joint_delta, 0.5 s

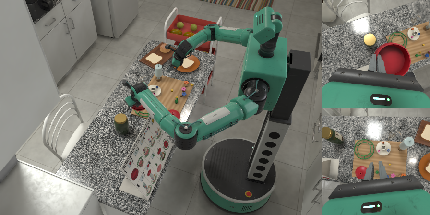R joints 64 33 -65 116 -133 96 62, 595 -103 290, 47 6 -88, 13 -99 0, 15. L joints 90 50 -92 91 -92 62 6, 713 261 313, 35 -26 -90, -59 -81 0, 3. Torso joints 714. Base. Camera 212 1365 1647, 19 -63 -75, -96 -27 -1

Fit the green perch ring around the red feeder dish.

R498493496493494499503500 L500500500500500500500497 B500500500
